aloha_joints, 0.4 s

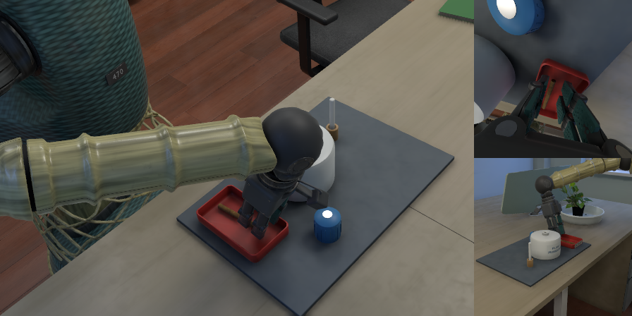R joints 116 39 62 102 125 86 57, 674 -148 58, -34 3 -94, -7 -100 0, 26. Torso joints 417. Camera 1058 -590 774, -49 52 -70, 80 58 -12
[2.017, 0.676, 1.087, 1.775, 2.180, 1.505, 0.993, 0.24, 0.417]

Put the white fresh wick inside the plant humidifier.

[2.098, 0.671, 1.123, 1.809, 2.159, 1.511, 1.007, 0.35, 0.417]
